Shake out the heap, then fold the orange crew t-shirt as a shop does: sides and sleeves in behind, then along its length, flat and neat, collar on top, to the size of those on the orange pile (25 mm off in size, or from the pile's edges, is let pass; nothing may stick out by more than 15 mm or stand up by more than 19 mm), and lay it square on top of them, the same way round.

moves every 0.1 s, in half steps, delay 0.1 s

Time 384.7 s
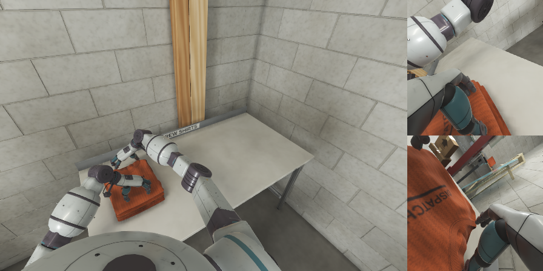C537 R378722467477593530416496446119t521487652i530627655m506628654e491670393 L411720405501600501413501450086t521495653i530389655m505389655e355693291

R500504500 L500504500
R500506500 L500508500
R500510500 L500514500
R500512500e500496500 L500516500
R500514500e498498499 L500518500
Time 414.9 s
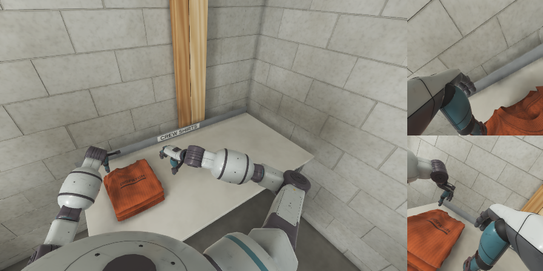C537 R454683427474595520441469574089t521503653i530613655m506613654e595665377 L350713454490599514558517421089t521497653i530387655m506387654e369684312

L492556509e512512502
L495550503
L499536502
L502522501500500500500
hold
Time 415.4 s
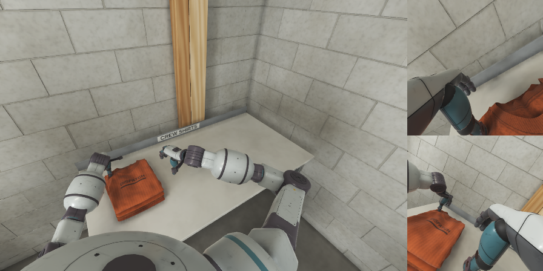C537 R454683427474595520441469574089t521503653i530613655m506613654e595665377 L348726457490598514558518421089t521497653i530387655m506387654e373686314

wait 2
Lt501501500
hold
L498502499
L497502500
L496504502t501501500
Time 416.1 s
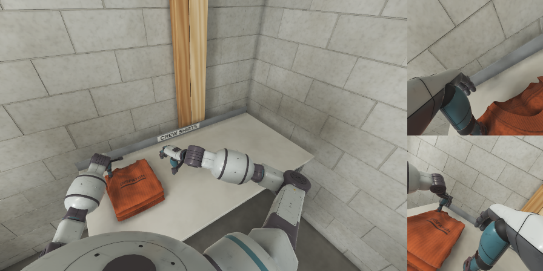C537 R454683427474595520441469574089t521503653i530613655m506613654e595665377 L348727457490599514558517421089t521497653i530387655m506387654e373686314

L495504503t501501500
L492504504
L492504504
L492504504t500498501
L490504502
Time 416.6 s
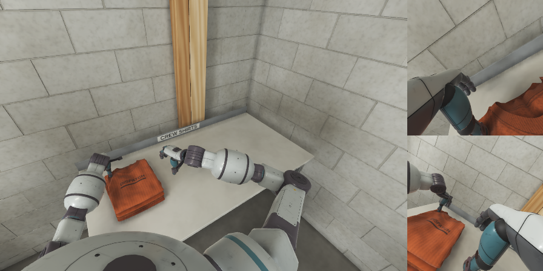C537 R455683427474595520441468574089t521503653i530613655m506613654e595665377 L347727458490599514558517421092t522499653i530387655m506387654e373685314

L489504504t499496501
L489504504t499496500
hold
L493504502t499496500
Lt498496500
